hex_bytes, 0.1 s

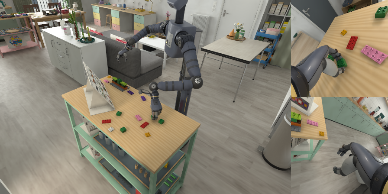R -227 777 1778, 1 100 0, -98 1 -19, 48, tips 15 15 124, 24 78 125, 6 78 125, -10 40 66, -21 39 60. L 83 873 1000, 1 100 -1, -18 1 98, 26, tips 15 -26 124, 24 -67 125, 6 -67 125, -10 -40 59, -21 -40 54. Base. Camera 893, 1 57 82, 100 -3 0

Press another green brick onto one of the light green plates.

8008008008008008007F28008008008008008008008008008008008008008008008017FF7B5800800800E1B800800800800800800800800800800800800800800800800800800
